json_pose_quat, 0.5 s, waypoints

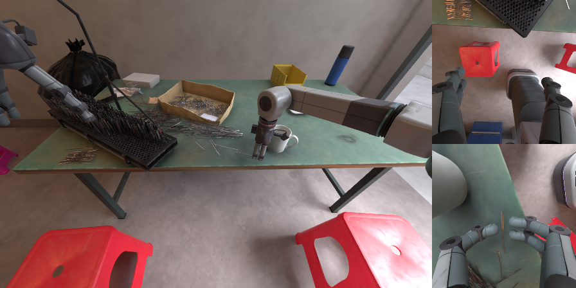R 740 -197 25, 0 0 -100, -93 36 0, 15, tips 0 -17 130, 12 16 130, -12 15 131. L 576 312 318, 0 0 -100, 0 -100 0, 126, tips 0 75 145, 12 -74 147, -12 -74 147. Camera 307 -3 487, 73 -4 -68, -4 -100 2
{"right": {"position": [0.740, -0.197, 0.025], "rotation": [0.000, -0.564, 0.826, 0.000], "gripper": 0.015, "thumb": [0.000, -0.017, 0.130], "index": [0.012, 0.016, 0.130], "middle": [-0.012, 0.015, 0.131]}, "left": {"position": [0.576, 0.312, 0.318], "rotation": [0.000, -1.000, -0.001, 0.001], "gripper": 0.126, "thumb": [0.000, 0.075, 0.145], "index": [0.012, -0.074, 0.147], "middle": [-0.012, -0.074, 0.147]}}

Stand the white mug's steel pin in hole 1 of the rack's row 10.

{"right": {"position": [0.741, -0.199, -0.002]}, "left": {"rotation": [0.000, -1.000, -0.001, 0.000]}}
